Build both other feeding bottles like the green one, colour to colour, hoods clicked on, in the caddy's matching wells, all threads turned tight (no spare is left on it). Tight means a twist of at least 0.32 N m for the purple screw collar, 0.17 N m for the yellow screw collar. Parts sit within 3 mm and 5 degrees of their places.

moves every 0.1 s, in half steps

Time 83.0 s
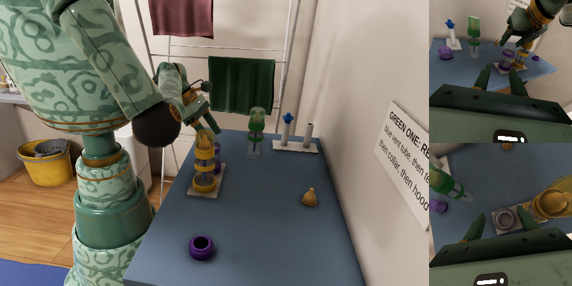C529 R504596432559579484473500404068e474557368 L471598469574517435434500425040e366560519

R560424537500476496500
R582438550499474494500
R590450557500474496500
R591462558501476495500e569440525
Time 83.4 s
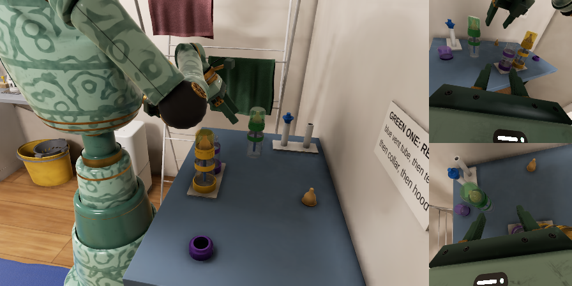C529 R522583442563577495491500400068e486549372 L471598469574517435434500425040e366560519

R593468557501476495500
R596472558501478495500
R597476560502478496500
R597484560502476496500
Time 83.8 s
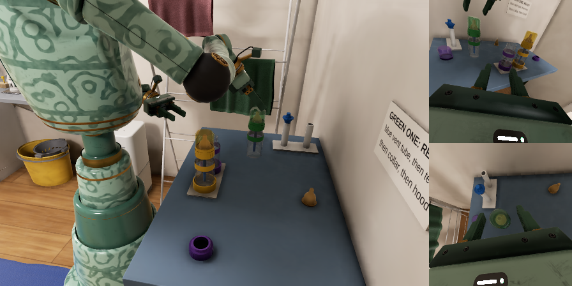C529 R542578455566575506507501400068e497538379 L471598469574517435434500425040e366560519

R597488560501476495470
R597496560501474495500
R595508561501472495500
R585526555501472495500
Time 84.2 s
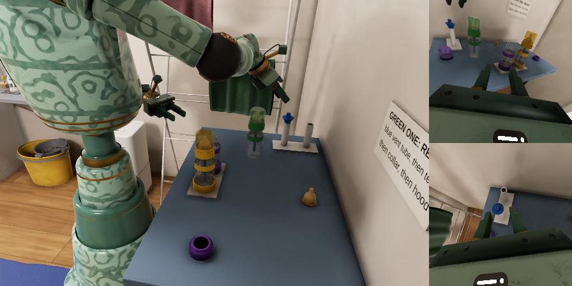C529 R563578467566573518526500403038e503530388 L471598469574517435434500425040e366560519

R569540544501474495500
R540542525502482496500
R517532509502490496500
R503520501
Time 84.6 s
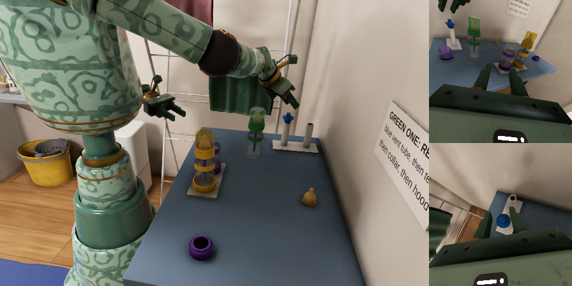C529 R570586472566571526537500407038e503529395 L471598469574517435434500425040e366560519

hold
hold
R500502500
R497514499
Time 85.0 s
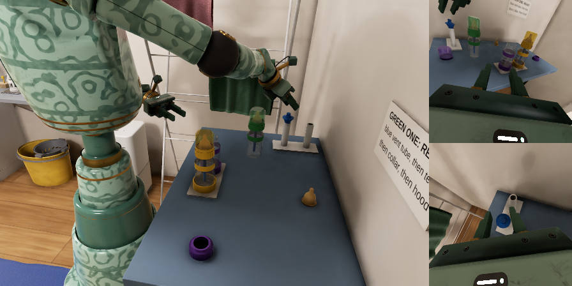C529 R570586472566571526537500407038e502530395 L471598469574517435434500425040e366560519

R494528501
R496534500
R498532501
R500520500
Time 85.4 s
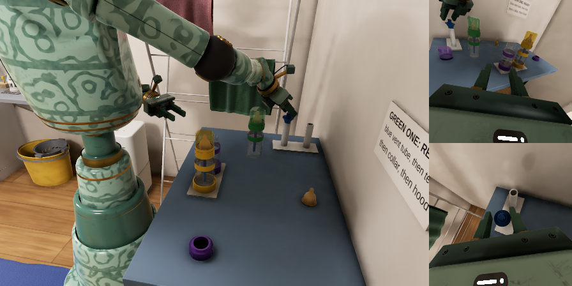C529 R570593472566571526537500407038e501532397 L471598469574517435434500425040e366560519

hold
hold
hold
R499500498500500500471
hold
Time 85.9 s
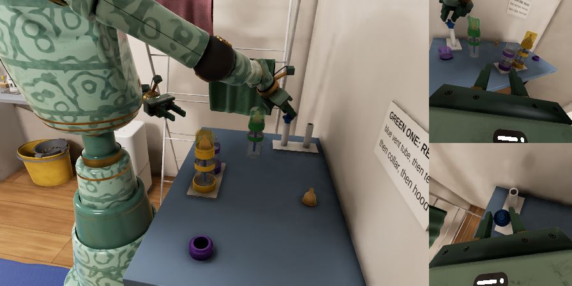C529 R570594472566571526537500407021e500533397 L471598469574517435434500425040e366560519

hold
hold
R500494500
R500484500
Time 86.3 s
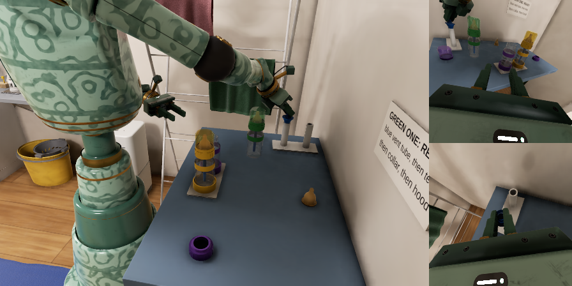C529 R570593472566571526537500407013e500533397 L471598469574517435434500425040e366560519

R500462500
R500440500
R500420500
R500410500
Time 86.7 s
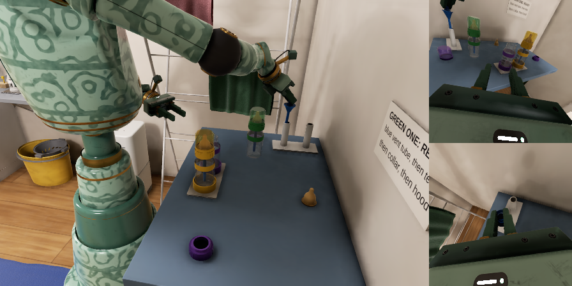C529 R570579472566571526537500407013e503528394 L471598469574517435434500425040e366560519

R500410500
R500414500
R500430500
R500452500
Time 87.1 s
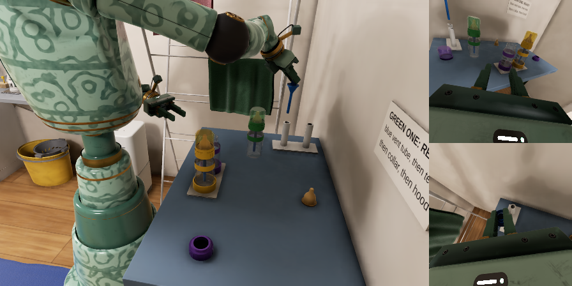C529 R569563472566571526537500407013e506521391 L471598469574517435434500425040e366560519

R500472500
hold
hold
hold
B498501495
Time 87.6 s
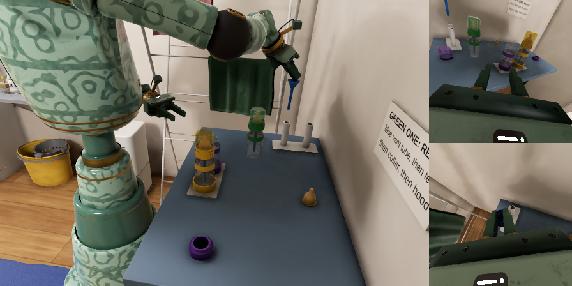C529 R570561472566571526537500407013e507520390 L471598469574517435434500425040e366560519

B492503481
B486507463
B481510451
R496496500 B480510449
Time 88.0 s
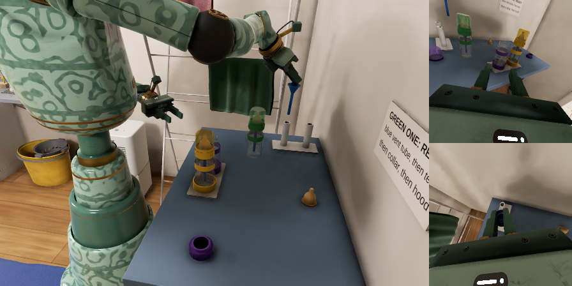C529 R566561458568571520528500404013e496520383 L468598464568517429428500431040e367560524

B483508457
B490504474
hold
hold
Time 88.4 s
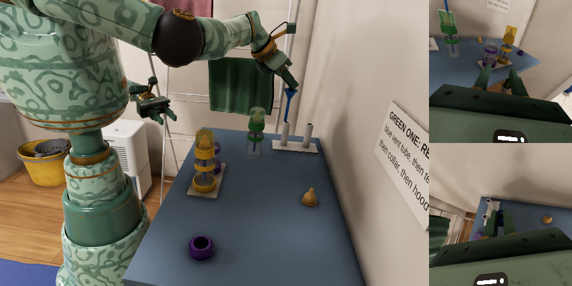C529 R561560446570571514520500402013e485520376 L463598460562517423422500438040e369560528

hold
hold
hold
hold
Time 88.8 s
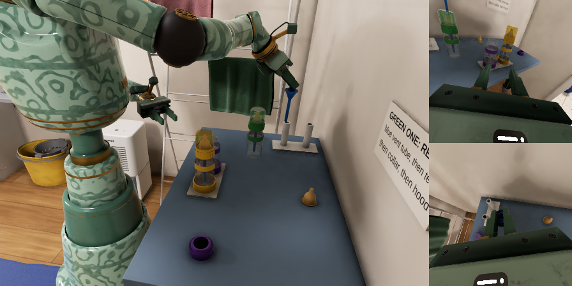C529 R561561446569571514520500402013e485520377 L464598460562517423422500437040e369560528

hold
R496488500
R486474499
R461464497500502500500
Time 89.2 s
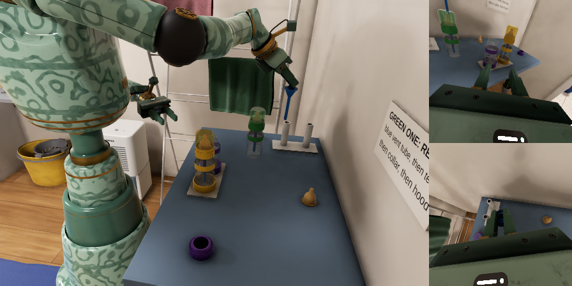C529 R560558446569571514520500402013e486519376 L464598460562517423422500437040e369560528

R437460495
R415466496500504500500
R401476497498504501500
R396488495498504501500
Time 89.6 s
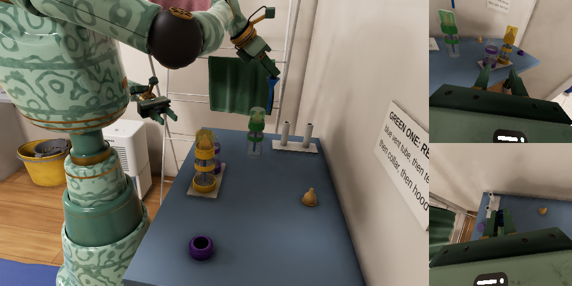C529 R544551445570570513518500402013e484519369 L464598460562517423422500437040e369560528

R393494494
R395504493498504501500
R395512493
R396522495498504501500
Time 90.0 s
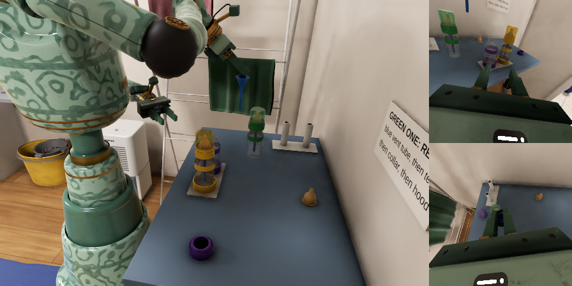C529 R521551444570570511515500401013e482523367 L464598460562517423422500437040e369560528

R400532495499504503500
R413544497
R432552498500504500500
R458548499
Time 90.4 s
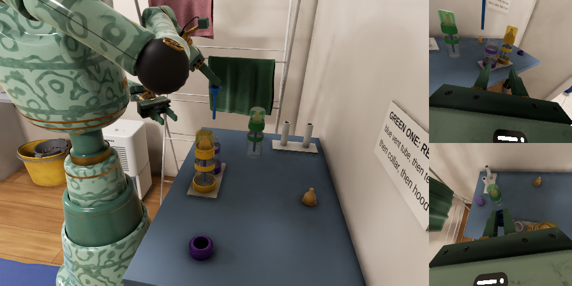C529 R503560444570571509513500401013e478531368 L464598460562517423422500437040e369560528

R482534501
R496520500
hold
hold
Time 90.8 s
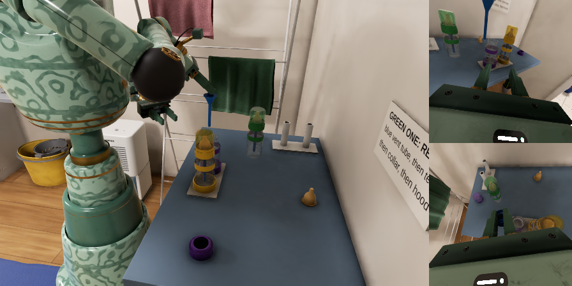C529 R501565444570571509512500401013e477534368 L464598460562517423422500437040e369560528

hold
R500498488
R503500473
R505502456
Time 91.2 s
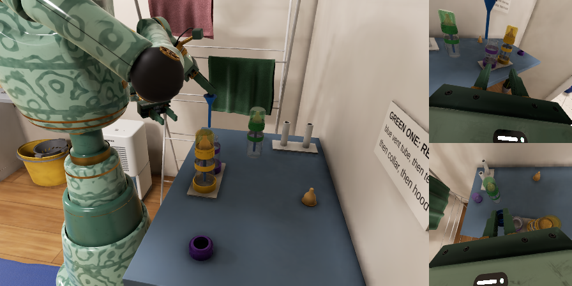C529 R501565441570571509512500401013e476533365 L464598460562517423422500437040e369560528

R507508448
R506520458
R503534473
R500552488
